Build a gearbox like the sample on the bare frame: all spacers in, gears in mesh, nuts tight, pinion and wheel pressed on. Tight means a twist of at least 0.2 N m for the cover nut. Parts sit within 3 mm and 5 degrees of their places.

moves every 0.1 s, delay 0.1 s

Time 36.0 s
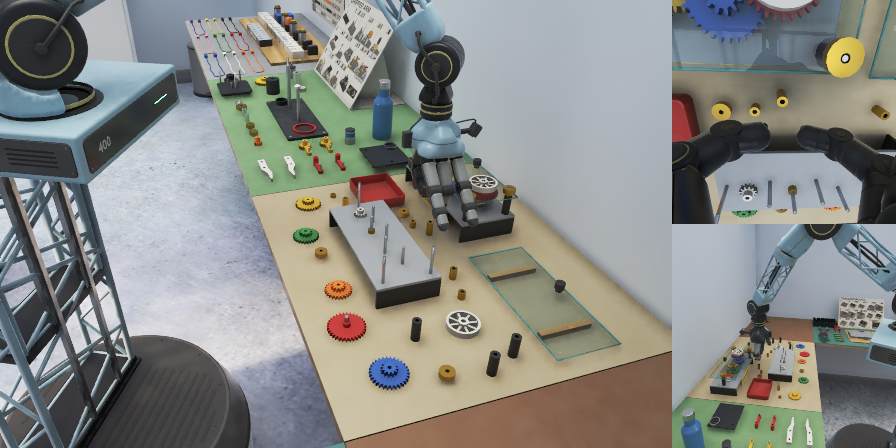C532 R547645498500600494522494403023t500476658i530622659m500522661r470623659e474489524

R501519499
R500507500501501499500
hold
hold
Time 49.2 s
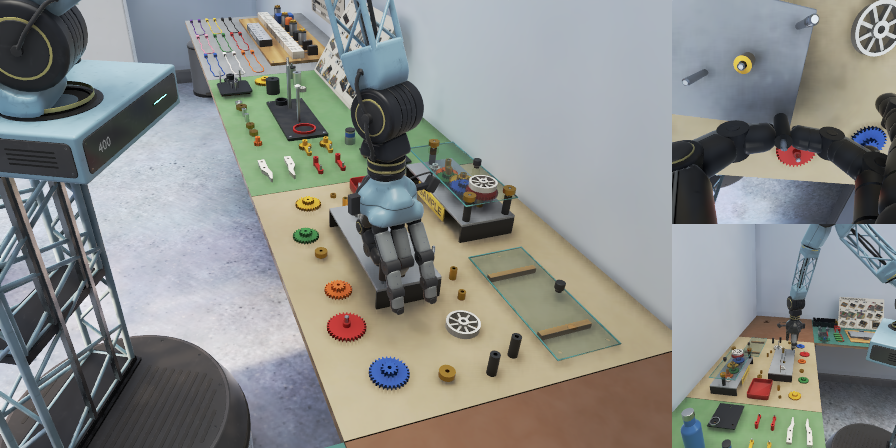C532 R519644442503600494543493410010t500481657i530595676m500515659r470595676e476472479

R500502500
hold
hold
Rt500502499m500496498
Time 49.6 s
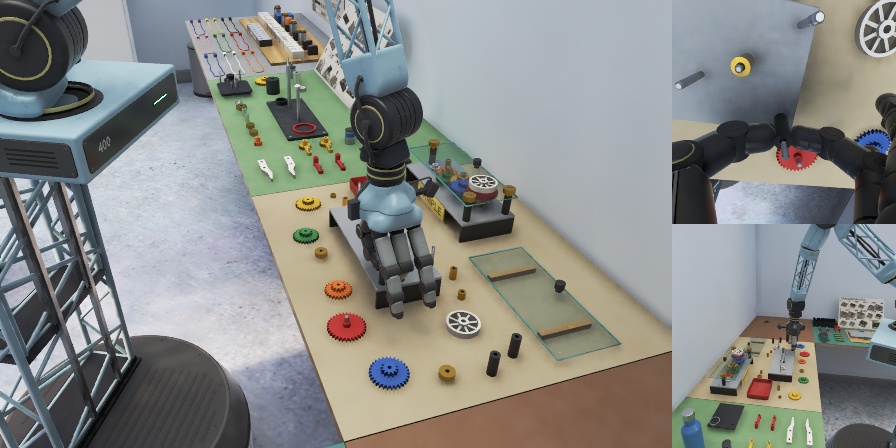C532 R519644442503600494543493410012t500480657i530595676m500515660r470595676e476472478

R500499500t500500499m500499500
Rt500499500m500501500
Rt500499500
Rt500499500m500501500
Rt500499500
Rt500495500i500502499m500505499r500502499
Ri500515492m500506499r500515492
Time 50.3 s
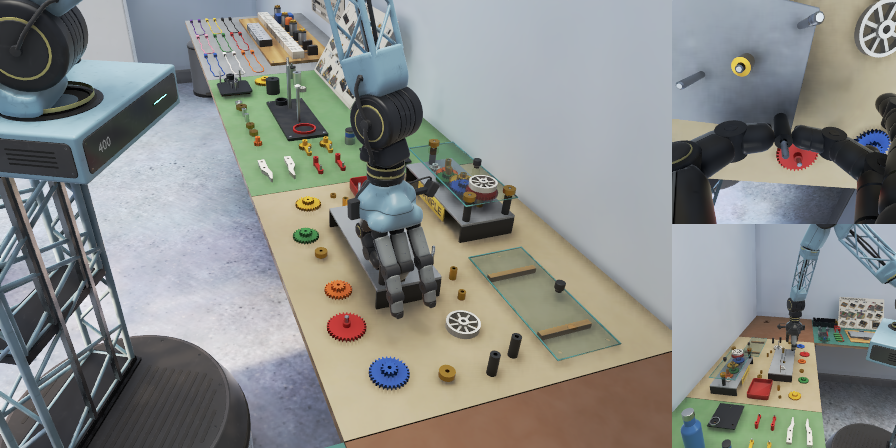C532 R519644442503600494543493410016t500478657i530595676m500518660r470595676e476472479

Ri500517491m500505500r500517491
Rt500499501i500516490m500502501r500516490
Ri500515489r500515489
R500493500i500512490r500513490
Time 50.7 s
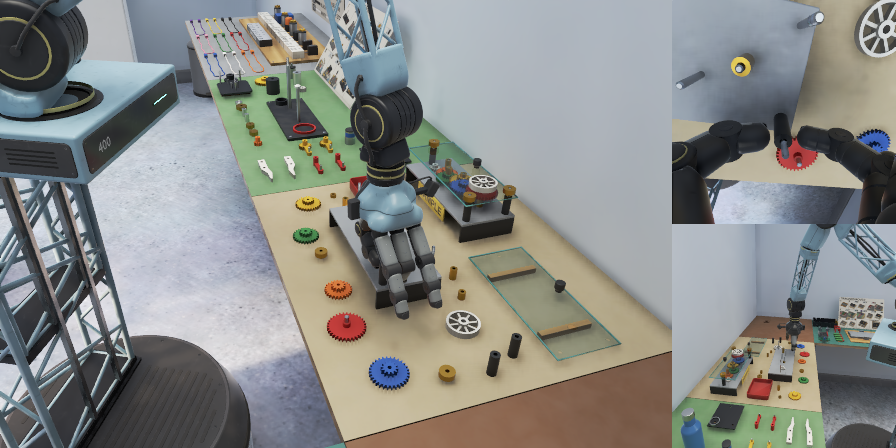C532 R519644442503600494543493410024t500475658i530615665m500522660r470614665e476472479

R500482500i500509493
R507468496499498500500i500505496m500501500r500505496
R518457489499495500500t500499500
R535460479499491500500e491491504
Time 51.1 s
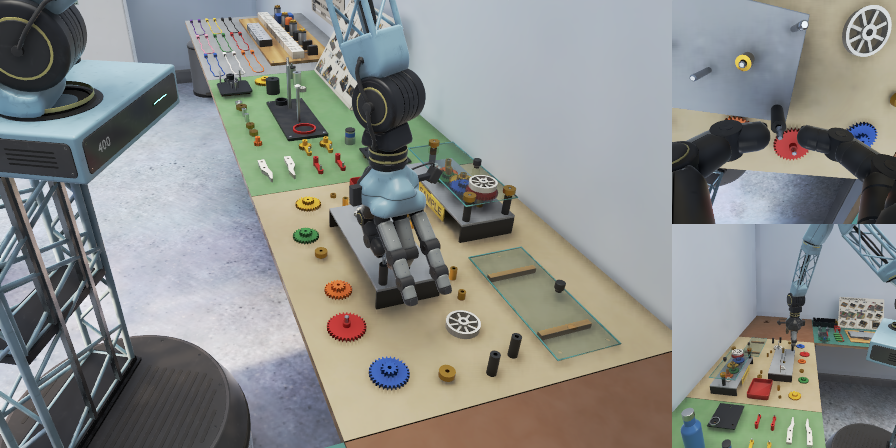C532 R522633441504600493545492411024t500475658i530624657m500523660r470624658e470466482

R548475470499487500500e507506493
R557491464499484500500
R561500462498481499500
R559508462498479498500
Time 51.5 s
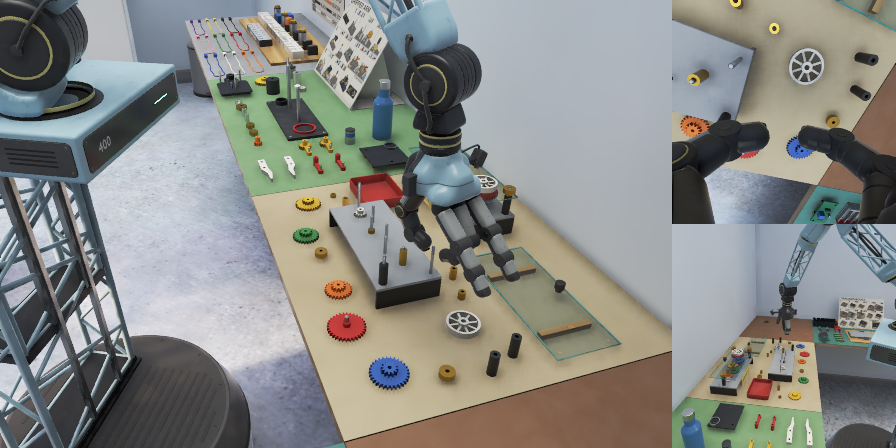C532 R544626427505600492563491423025t500474658i530624657m500523660r470624657e476471475

R558517464498478497500
R553529467499480497500
R546540472499482497500
R532544480499486497500
